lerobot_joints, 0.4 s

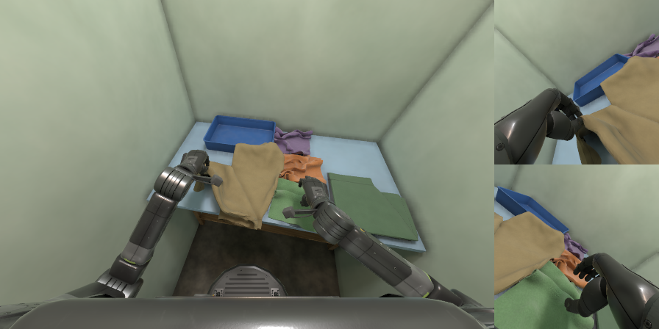R joints 0 44 -35 135 -13 -73 61, 379 -208 122, 34 -3 -94, 93 -9 34, 49, tips 15 15 124, 21 79 126, 4 79 126, -12 79 122, -28 82 109. L joints 10 19 -21 126 -2 -74 27, 463 158 175, 37 -2 -93, -93 5 -37, 0, tips 16 -46 121, 20 -59 126, 4 -55 124, -13 -53 122, -28 -54 109. Torso joints 379. Base. Head 0 50. Camera 67 -1 667, 64 0 -77, 0 -100 0
{"right_j1.pos": 0.3, "right_j2.pos": 43.7, "right_j3.pos": -35.4, "right_j4.pos": 134.9, "right_j5.pos": -13.5, "right_j6.pos": -72.7, "right_j7.pos": 61.3, "right_grip.pos": 51, "right_thumb_x.pos": 14.5, "right_thumb_y.pos": 15.0, "right_thumb_z.pos": 124.5, "right_index_x.pos": 21.1, "right_index_y.pos": 78.9, "right_index_z.pos": 125.6, "right_middle_x.pos": 3.6, "right_middle_y.pos": 79.0, "right_middle_z.pos": 125.7, "right_ring_x.pos": -12.5, "right_ring_y.pos": 79.2, "right_ring_z.pos": 121.7, "right_little_x.pos": -27.6, "right_little_y.pos": 82.0, "right_little_z.pos": 109.0, "left_j1.pos": 9.9, "left_j2.pos": 19.3, "left_j3.pos": -21.4, "left_j4.pos": 126.3, "left_j5.pos": -2.0, "left_j6.pos": -73.8, "left_j7.pos": 27.3, "left_grip.pos": 0, "left_thumb_x.pos": 15.9, "left_thumb_y.pos": -46.0, "left_thumb_z.pos": 121.5, "left_index_x.pos": 20.3, "left_index_y.pos": -58.9, "left_index_z.pos": 125.5, "left_middle_x.pos": 3.6, "left_middle_y.pos": -54.9, "left_middle_z.pos": 124.2, "left_ring_x.pos": -12.7, "left_ring_y.pos": -52.5, "left_ring_z.pos": 121.8, "left_little_x.pos": -27.6, "left_little_y.pos": -53.9, "left_little_z.pos": 109.3, "t1.pos": 379.3, "forward.pos": 0.0, "left.pos": 0.0, "turn_left.pos": 0.0, "pan.pos": -0.1, "tilt.pos": 50.0}

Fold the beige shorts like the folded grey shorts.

{"right_j1.pos": 0.3, "right_j2.pos": 43.7, "right_j3.pos": -35.4, "right_j4.pos": 134.9, "right_j5.pos": -13.5, "right_j6.pos": -72.7, "right_j7.pos": 61.3, "right_grip.pos": 51, "right_thumb_x.pos": 14.7, "right_thumb_y.pos": 15.5, "right_thumb_z.pos": 124.5, "right_index_x.pos": 21.0, "right_index_y.pos": 78.4, "right_index_z.pos": 125.7, "right_middle_x.pos": 3.6, "right_middle_y.pos": 78.3, "right_middle_z.pos": 125.6, "right_ring_x.pos": -12.4, "right_ring_y.pos": 78.7, "right_ring_z.pos": 121.8, "right_little_x.pos": -27.5, "right_little_y.pos": 81.4, "right_little_z.pos": 108.7, "left_j1.pos": 19.1, "left_j2.pos": 17.1, "left_j3.pos": -27.5, "left_j4.pos": 120.6, "left_j5.pos": 5.6, "left_j6.pos": -67.5, "left_j7.pos": 21.3, "left_grip.pos": 0, "left_thumb_x.pos": 19.1, "left_thumb_y.pos": -69.9, "left_thumb_z.pos": 108.5, "left_index_x.pos": 19.8, "left_index_y.pos": -40.4, "left_index_z.pos": 118.2, "left_middle_x.pos": 4.2, "left_middle_y.pos": -48.3, "left_middle_z.pos": 121.1, "left_ring_x.pos": -12.6, "left_ring_y.pos": -51.5, "left_ring_z.pos": 121.8, "left_little_x.pos": -27.7, "left_little_y.pos": -53.8, "left_little_z.pos": 109.3, "t1.pos": 379.3, "forward.pos": -0.1, "left.pos": -0.2, "turn_left.pos": 0.0, "pan.pos": -0.2, "tilt.pos": 50.0}
